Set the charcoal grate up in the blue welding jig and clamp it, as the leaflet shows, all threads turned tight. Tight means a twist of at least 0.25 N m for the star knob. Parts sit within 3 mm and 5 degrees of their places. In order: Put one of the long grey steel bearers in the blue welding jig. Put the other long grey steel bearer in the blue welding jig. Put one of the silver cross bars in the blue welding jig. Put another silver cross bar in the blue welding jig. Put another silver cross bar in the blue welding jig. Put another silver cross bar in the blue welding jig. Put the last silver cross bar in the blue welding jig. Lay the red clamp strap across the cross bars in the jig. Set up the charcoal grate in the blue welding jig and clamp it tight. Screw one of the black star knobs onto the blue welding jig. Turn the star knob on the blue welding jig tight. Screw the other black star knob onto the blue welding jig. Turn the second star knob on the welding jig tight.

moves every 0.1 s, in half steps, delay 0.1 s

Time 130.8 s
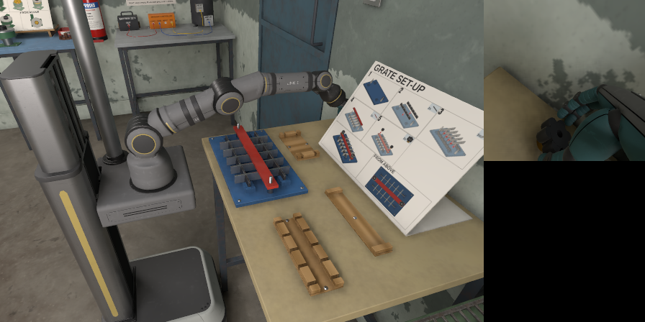C536 R601635495517599501598483509044t513511604i520568605m505568605e494594461

Rt500504500i500495500m500495500
Rt500504500i500495500m500495500
Rt500499500i500499500m500496500
Rm500496500
Ri500501500m500496500
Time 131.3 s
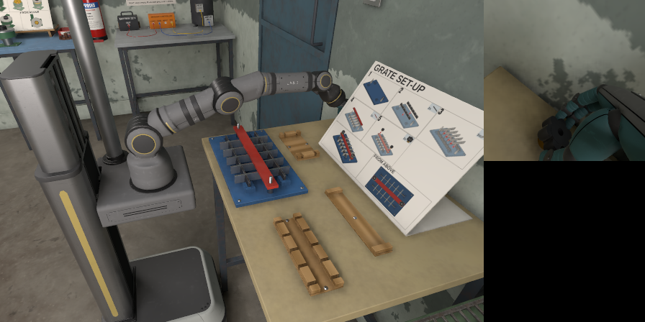C536 R600635494517599501598483509037t513513605i520564606m505561605e494594461

Rm500496500
Rm500495500
R500500500t500504500i500498500m500499500
Rt501510499i499495499m500498499
Rt501511498i499495499m500498498
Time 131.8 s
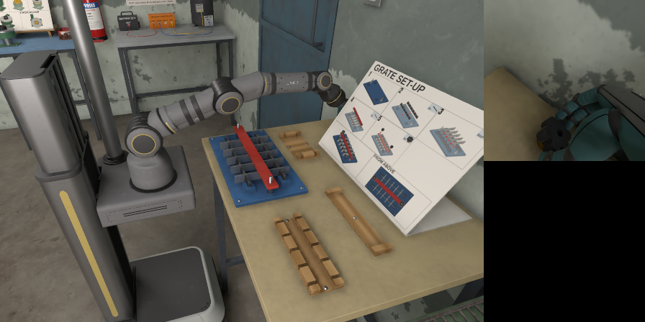C536 R600635494517599501598483509035t513512605i520564605m505558605e494594461

Rt501511498i499495499m500496498
Rt500512498i500494499m500495498
Rt500513498i499493499m500494498
hold
Rt501514498i499492499m499492498
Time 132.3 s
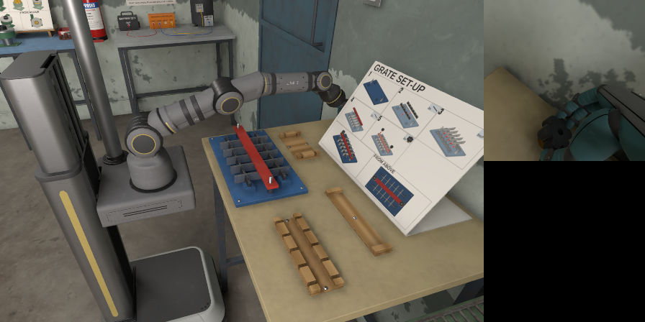C536 R600635495517599501598483509033t513515604i520563605m506558605e494594461

hold
hold
hold
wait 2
R497492497
R490478496
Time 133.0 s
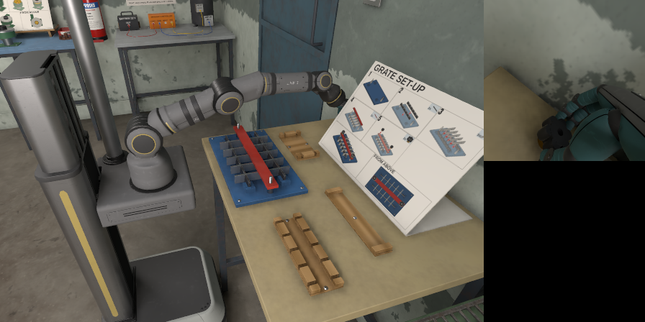C536 R600635495517599501598483509032t513515604i520562605m505557605e494594461

R476462497
R456450495
R437446494
R425444491t500516497
R412448487500496500500t500518496i499492498
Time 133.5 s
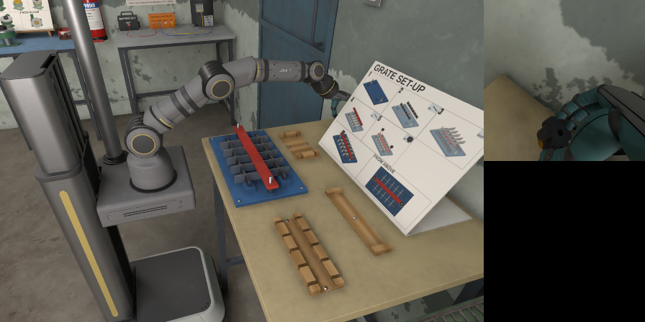C536 R592626494517598501598483509032t513514605i520562605m505557605e488581458

R400456479500492500500t501520495i499490498m500492497e415410460
R390462475501486501500t501521495m500491497
R385466471500484503500
R384468464500482503500
R386472456499480501500
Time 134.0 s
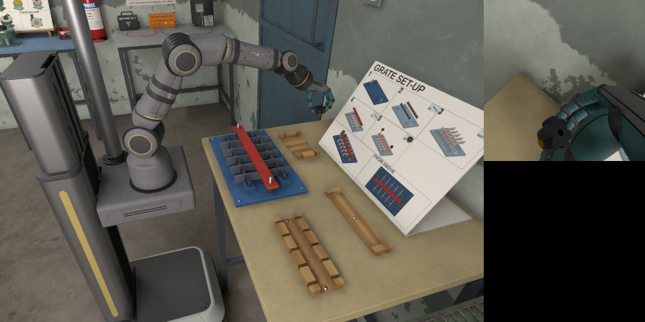C536 R568617489518598503597482517031t512515604i520562605m505557605e467561450

R395476443499478501500
R408482429499474504500
R421486414499472504500
R435490403500468503500
R447490392500466500500
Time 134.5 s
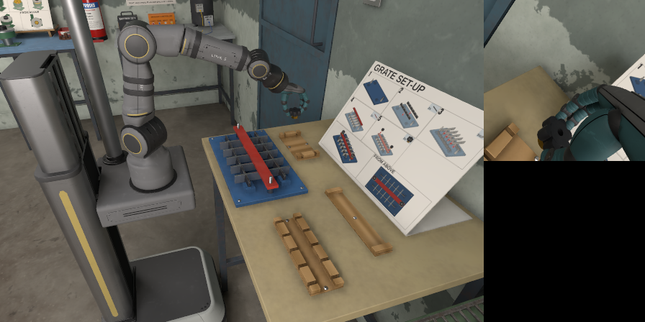C536 R546613474516599505592483535031t512515604i520562605m505557605e442553448

R458492386501464499500
R463494380501464499500
R465498378501464501500
R466498377501464501500
R467498378501464501500
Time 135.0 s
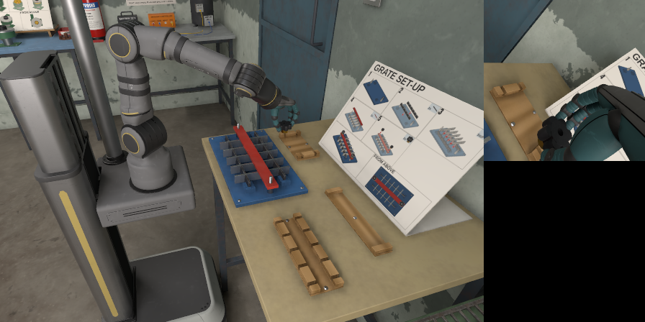C536 R536612448514598510580483558031t512515604i520562605m505557605e437552448

R467498376500464500500
R467500376499466501500
R466502377499466501500
R468506381500466500500
R470516394500470500500
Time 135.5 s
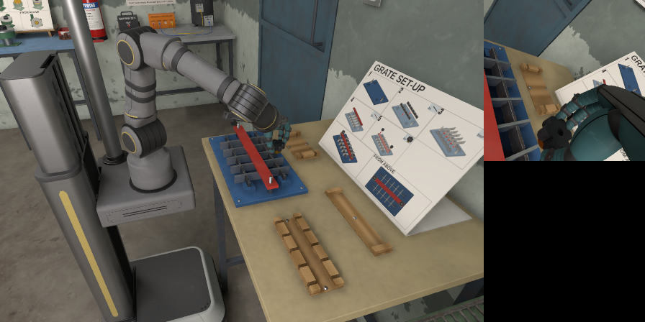C536 R528612420511598513562483577031t512515604i520562605m505557605e446554438

R478534420500480500500
R486540450499488501500
R495528476t501519496i499491498m500492497
R498512490t501514498i499493499m500494498
hold
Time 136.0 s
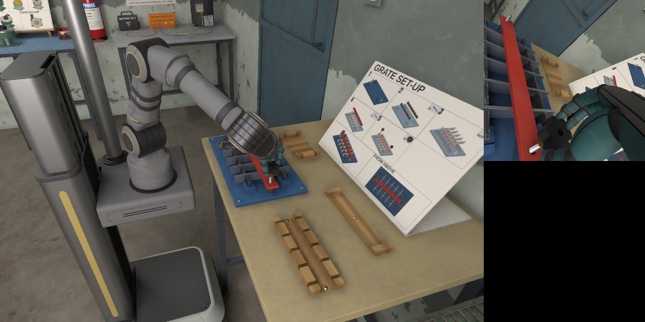C536 R524618406509598515551483584031t512515604i520562605m505557605e453558428

hold
Rt501515497
hold
hold
R503498503
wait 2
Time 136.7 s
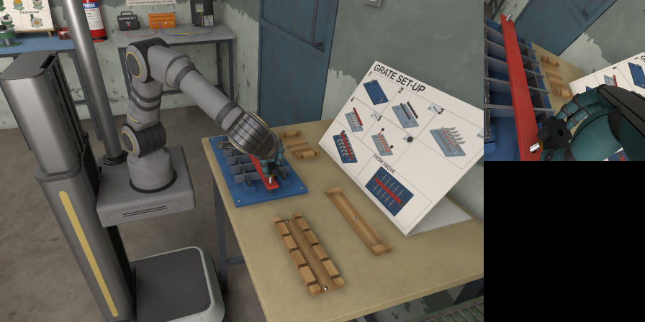C536 R524618406509599515551483584032t512515605i520562605m505557605e453558427

hold
R500504500
R500510500
R501516499
R503518500
R501520501
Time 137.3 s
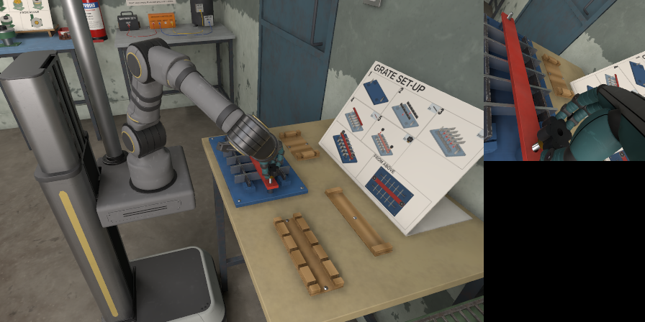C536 R524620406509599515551483584032t512515605i520562605m505557605e454558427

R501520501500502500500
R500514500500514500500
R500506500500528500500
R499502501500536500500t501516497m500493498
R500502500500538500500t502517496i499491498m500492497
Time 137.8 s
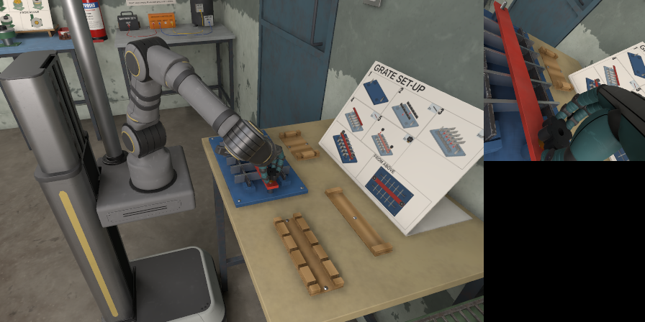C536 R524623406510599513560483578032t511515604i520562605m505557605e453557428

R500502500500538500500t503519496i499490498m500491497
R500502500500540500500t503520495m500490496
R500502500500540500500
R500502500500540500500
R501502501500538500500
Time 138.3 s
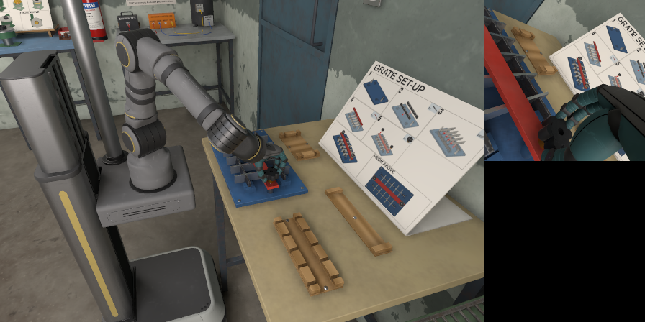C536 R524623406514599510581483557031t511516604i520562605m505557605e446554435

R501502501500536500500
R501502501500526500500
hold
hold
hold
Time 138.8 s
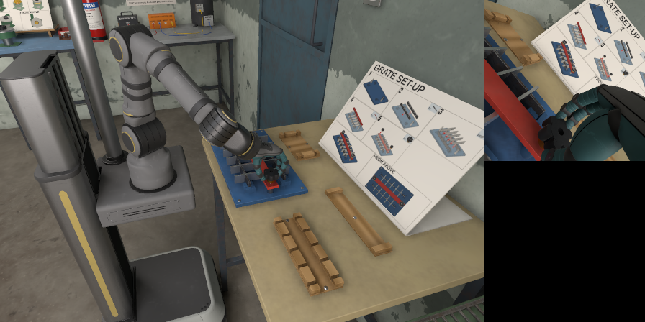C536 R524623406516599506591483539031t512516604i520562605m505557605e441553440

Rt503515497i499492498m500493497
Rt501505499i499497499m500497499
Rt500499500i500501500m500501500
Rt500499500i500501500m500501500
Rt500499500i500502500m500502500
Rt500498500i500502500m500503500
Rt500495500i500506500m500508500
Rt501489500i500510500m500515500
Rt501491500
Rt501495500
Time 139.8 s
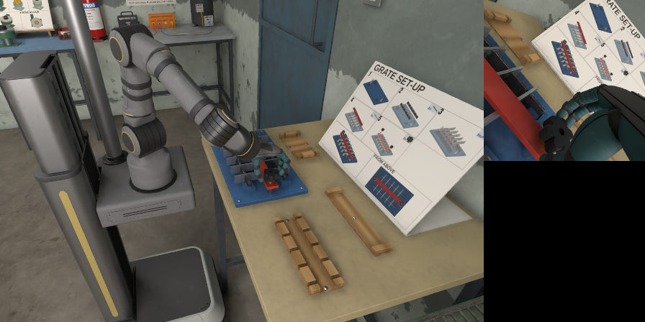C536 R524623406516599506591483539046t512509604i521569605m505566605e441553440

hold
hold
R504500498
R519496491498500509500
R535494483492500517500
R538494491490500523500
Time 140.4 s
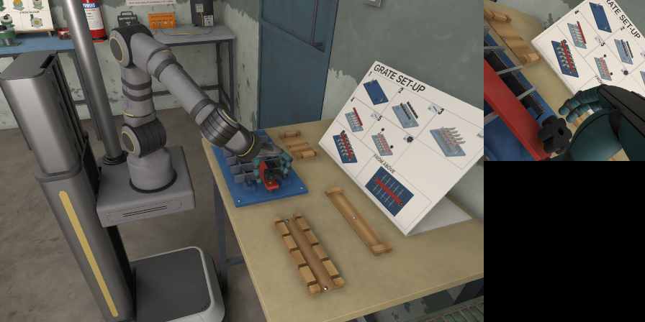C536 R524623406514599506591484539058t512504604i521574605m505575605e442553439

R527498509490500523500
R508500527494500516500
R495500536
R493498540
R503498544t504502501
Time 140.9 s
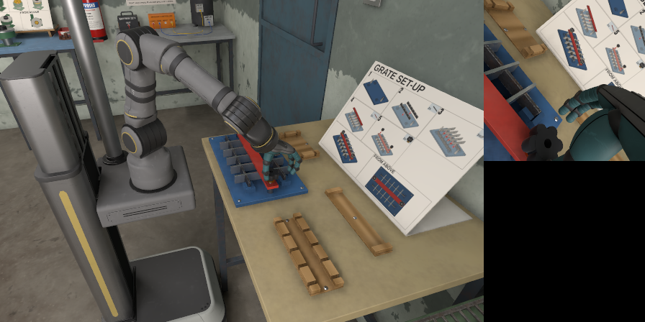C536 R529623407500600500592500540060t509502604i521574605m505575605e445554438

R522500539500500500500t506504501
R535500530t506508501
R544500511t503511501
R545502492t499512501
R536502473t495512500
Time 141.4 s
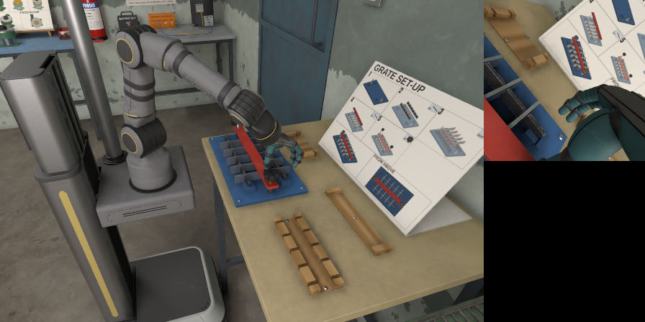C536 R532623414500600500592500540064t519498604i521574605m505575605e445553439

R522502464
R502500459t492504500
R487500461t491500500
R470500470t492497500
R462502482t494494500
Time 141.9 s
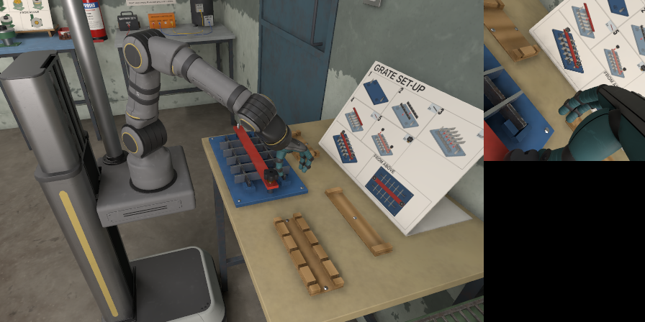C536 R536623408500600500592500540048t515513604i521574605m505575605e450555435

R460502502t497491500
R464502519t500489500
R476500535t503490500
R491500543t507492500
R510500542t509497500
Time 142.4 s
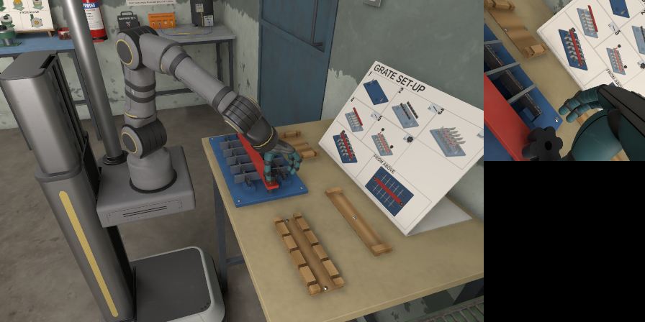C536 R528623408500600500592500540058t504503604i521574605m505575605e445553438

R527500536t511502501
R539500522t510506501
R546500506t505509501
R542502484t499510500
R533502470t497509500
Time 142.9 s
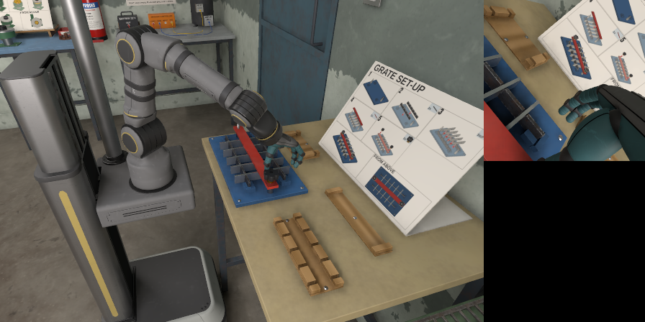C536 R533623414500600500592500539064t521497604i521574605m505575605e446554439

R515502460t492507500
R497502456t490503500
R478502461t489499501
R466502472t490494501
R459502492t493491500
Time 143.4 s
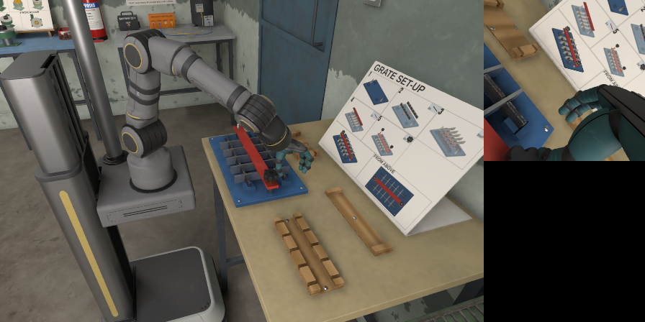C536 R536623407500600500592500539048t515514604i521574605m505575605e450555435

R459502509t497489500
R469500526t501490500
R482500538t504491500
R499500543t507495500
R516500539t509499500
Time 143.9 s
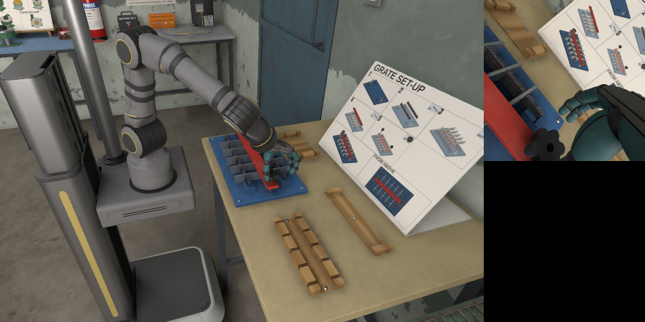C536 R528623408500600500592500540061t504501604i521574605m505575605e444553439

R533500530t510503501
R543500518t507507501
R545502498t502510501
R539502478t497511501
R525502463t493510500
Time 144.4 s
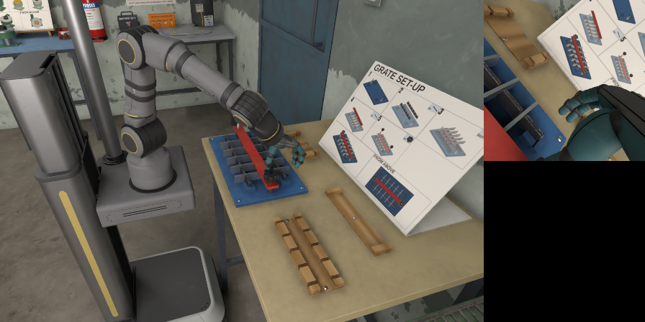C536 R534623414500600500592500539064t522497604i521574605m505575605e447554438

R508502456t491506500
R490502458
R473502464t490497500
R462502482t492493500
R459502498t494491500
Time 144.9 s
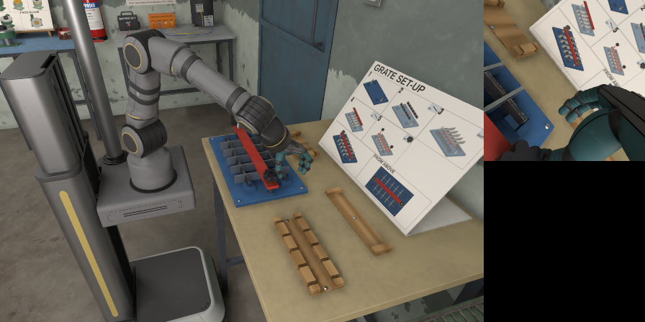C536 R535623406500600500592500539048t514513604i521574605m505575605e450555435

R463500517t498489500
R472500531t503490500
R488500540t506492500
R505500542t508496500
R524500536t510500501
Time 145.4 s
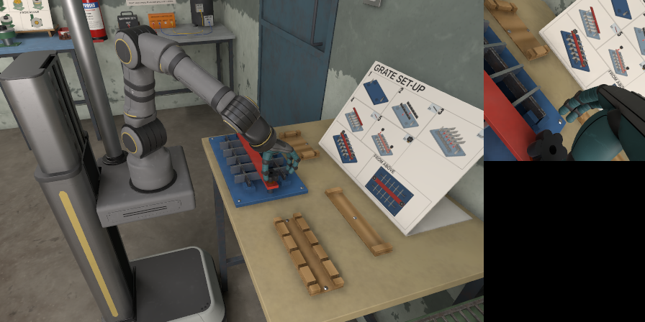C536 R528623409500600500592500540062t504500603i521574605m505575605e444553439

R538500527t510504501
R546502509t507508501
R545502489t501510501
R534502472t497510501
R519502461t492509501
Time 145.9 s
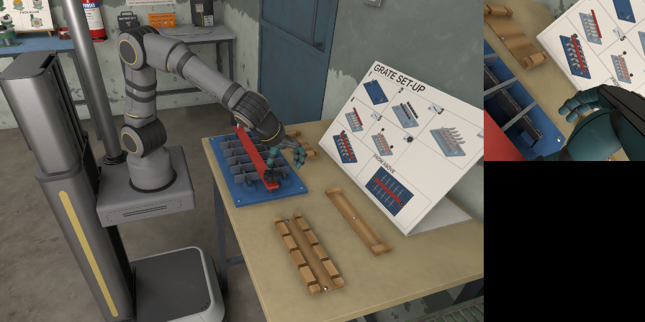C536 R534624414500600500592500539063t523499604i521574605m505575605e447554438

R499502456t490505500
R483502460t489500500
R467502470t490495499
R458502486t492492499
R459502506t496489499
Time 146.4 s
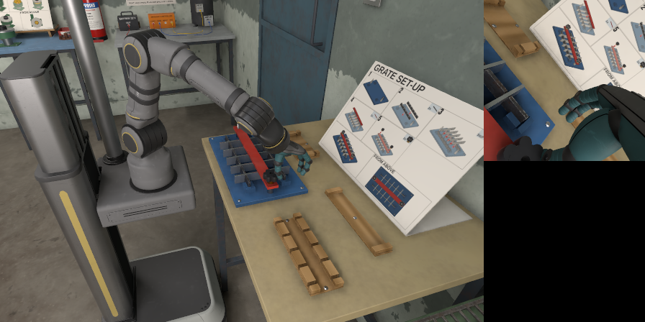C536 R534624406500600500592500539048t512514604i521574605m505575605e450555435

R466500523t500489500
R480500536t504490500
R492500541t507493501
R488500537t509497501
R478500524t512501501
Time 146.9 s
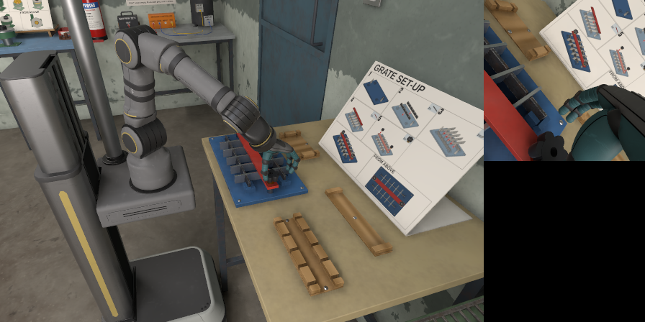C536 R528624410500600500592500540063t503499603i521574605m505575605e444553439

R476500491t513504501
R481500458t507505501
R491500457t500504500
Rt497503500
Rt497502500
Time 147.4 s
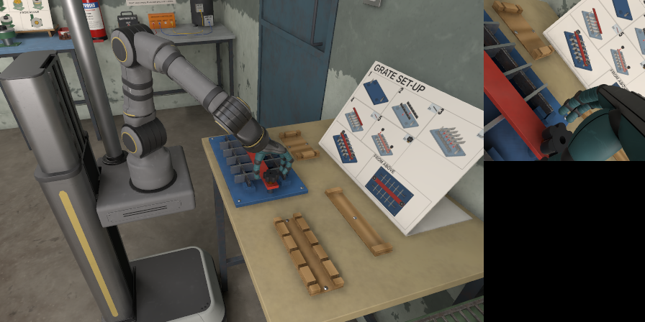C536 R524624407500600500592500540060t516502604i521574605m505575605e442553440

hold
hold
R501500499500474500500t500506500i499494500m500495500
R501500499500446500500
R501500499500428500500t500506500m500495500
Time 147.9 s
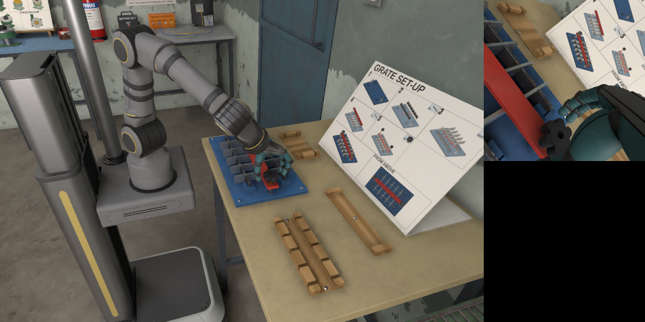C536 R524624407500600500588500547053t513506604i520572605m505572605e443553439

R503500500500430500500t500505500i500495500m500495500e540516453
R501500501500452500500t499505500i500495500m500495500
Ri500495500m500495500
R500500500500494500500t500504500i500495500m500495500
Rt500504500i500495500m500495500
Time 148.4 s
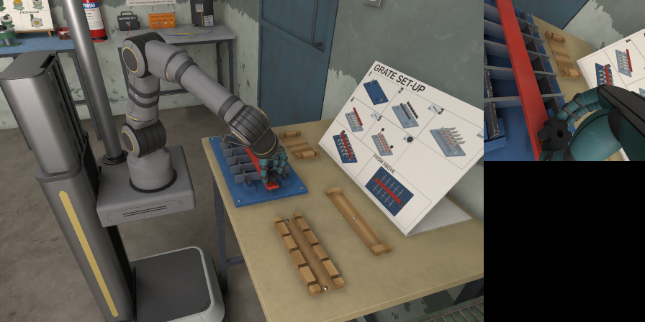C536 R524624406500600500563500577039t513513604i520564605m505565605e451556431

Rt500501500i500495500m500495500
Rt500499500i500501500m500495500
Rt500505500i500497500m500498500
Rt501517497i499492498m500494498
Rt502523495i499489498m500492497
R501500501500508500500
R501500501500544500500t502522495i499488498m500490497
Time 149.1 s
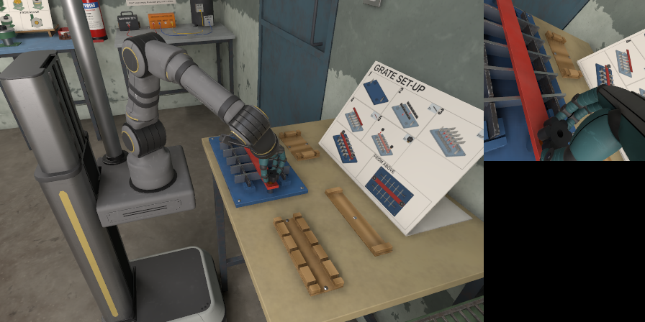C536 R524624406500600500563500577032t512516604i520561605m505560605e451556431

R501500501500586500500i498488497
R501500501499616501500t504523494i498487497
R501500501500626500500t506526492i497486496m499490496
R503500500500622500500t508529491i497485496m499489496
R501500499501616499500t510530490m499488495
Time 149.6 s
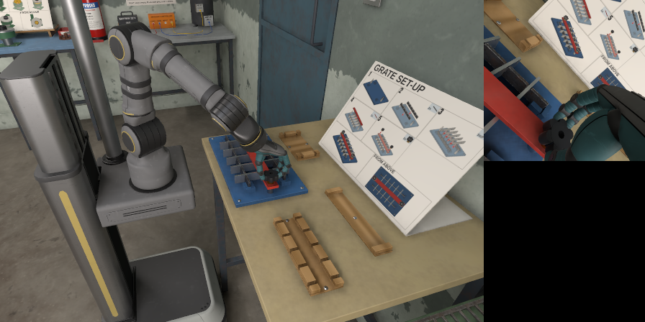C536 R524624407499600500599501515030t507517604i522560605m505559605e440552442

R503498497500610500500t512529490i496485495e479502559
R501498496500608500500t515529490
R501500490499596499500t510524492i496486496m499485495e515508557
R498500490499564499500
R497500489t515525491m498484494
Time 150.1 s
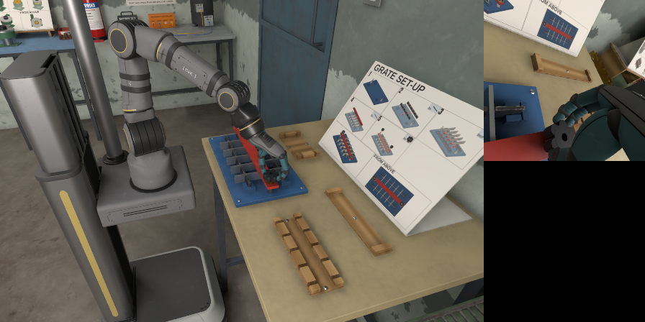C536 R525624408500600500580500441025t505521603i522556605m506561605e435553455

Rt518526491m498483494
hold
Rt520527491
Rt512518495i497492497m498489496
Rt503504500i499498500m499497500
Rt499499500i500501500m500501500
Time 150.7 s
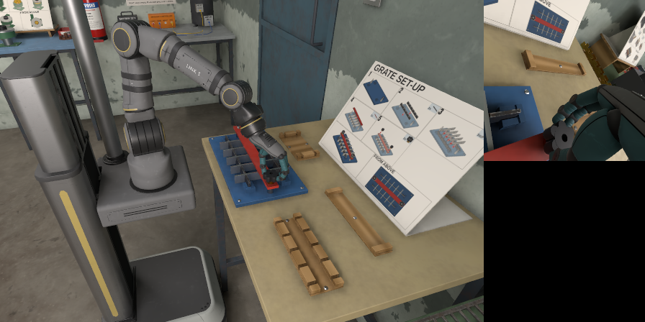C536 R525624408500600500577499436025t504520603i522556605m507560605e436553457

Rt500499500i500502500m500502500
Rt499499499m500502499
R497500497t498499499i499501499m500502499
Rt500494500i499506500m500506500
Rt505488501i500513500m499512500
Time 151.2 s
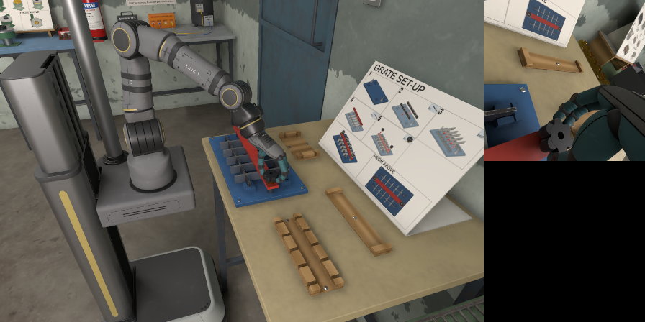C536 R524624406500600500575499434033t505516603i522560605m507564605e436553457

Rt507487501i498514500m499511500
Rt506492501i498509500m499506500
Rt504498500i498503500m499500500
hold
hold
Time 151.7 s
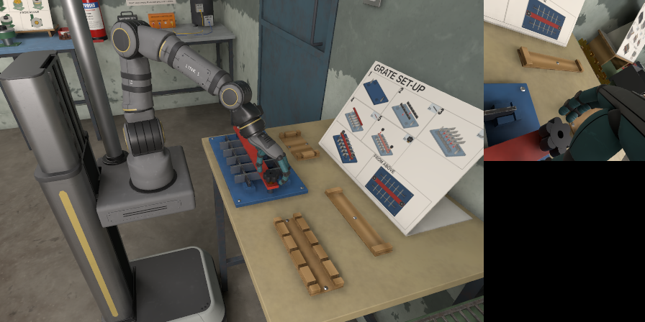C536 R524624406500600500575500434057t512504604i520574605m506574605e437553457

Re494498489
Re491496481
Re489496476
Re490496478
hold
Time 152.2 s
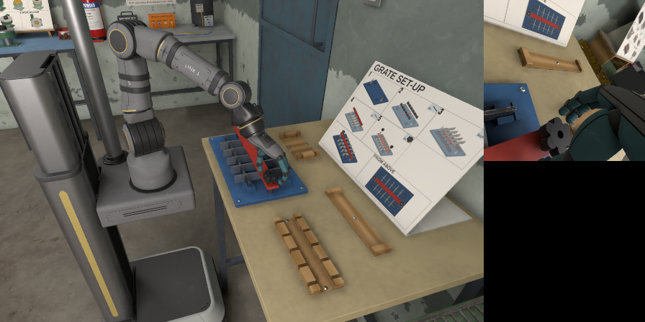C536 R524624407500600500575500434056t512505604i520574605m505573605e435553454

Re491498481
hold
R501494501e491498481
R501474501
R506454505504500496500
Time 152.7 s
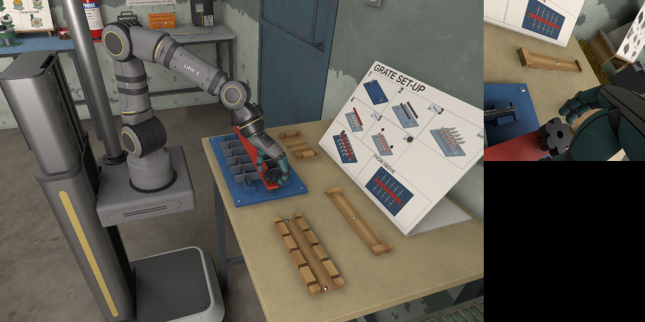C536 R524623407500600500575500434056t512505604i520574605m505573605e434552450

R515442513511504488500
R524444527519506479500
R530460535524510473500
R534476539527510470500
R536488541527510470500
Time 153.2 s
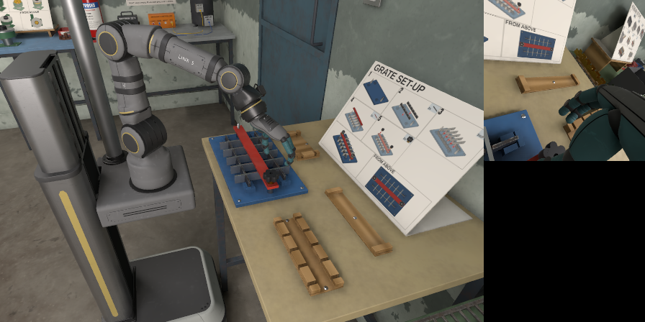C536 R528612412513598511572498431056t512505604i520574605m505573605e430552451

R536492541528510469500
R536494544528510469500
R536496541528510469500
R537494542528510469500
R536496541528510469500
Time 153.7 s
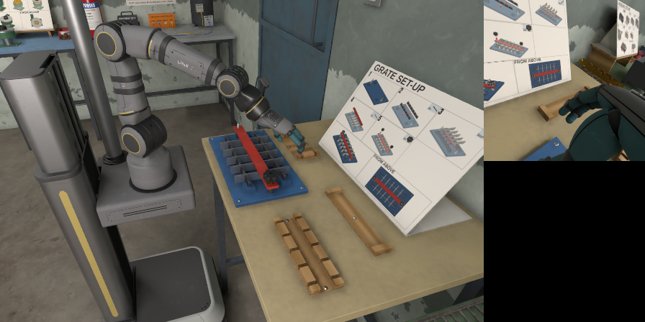C536 R537610422538588530566497425056t512505604i520574605m505573605e429552451

R536494544527510468500
R535496542525510469500
R533496541526510472500
R531496537523508475500
R527496530520506478500
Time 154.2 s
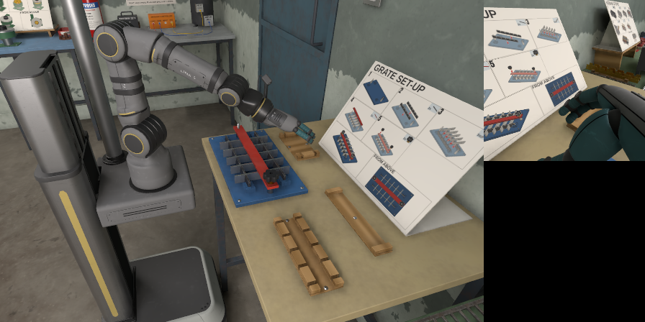C536 R546608432559568542559499419056t512505604i520574605m505573605e429552449

R519496523515506484500
hold
R504500504
hold
hold
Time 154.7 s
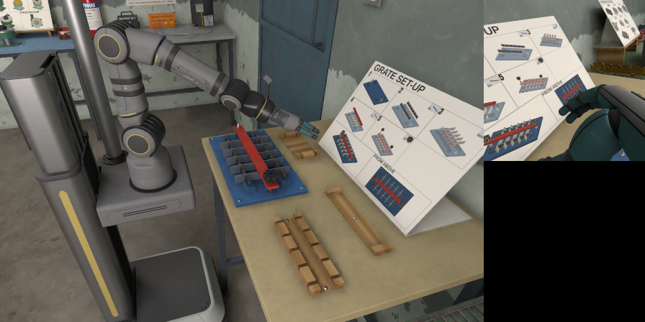C536 R549608436567559546556500417056t512505604i520574605m505573605e430552446

hold
B500501500
B499507500
B497516500
B495527501
B493537502
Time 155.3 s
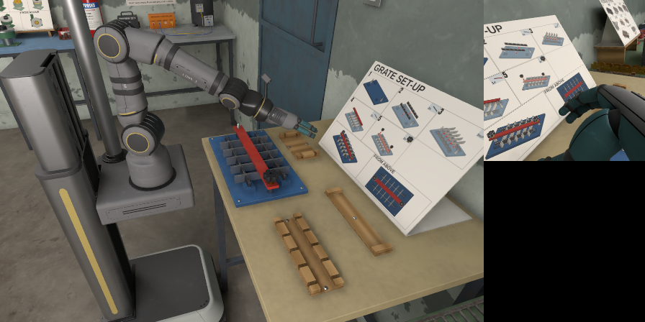C536 R547608440566559546556501417056t512505604i520574605m505573605e429552448

B492545502
B490553501
B489559501
B488565502
B487568503
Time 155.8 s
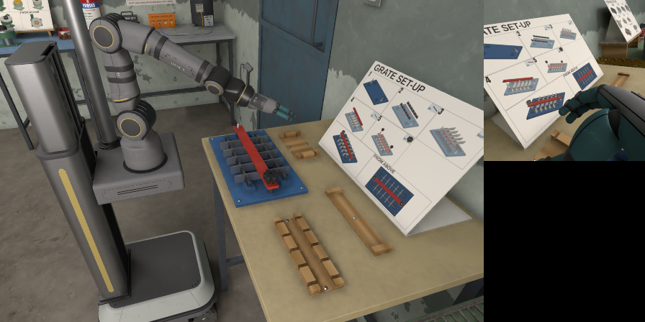C536 R535608465566559546557500418056t512505604i520574605m505573605e418552471

B487570503
B487570502
B488568502
B488565502
B489560502
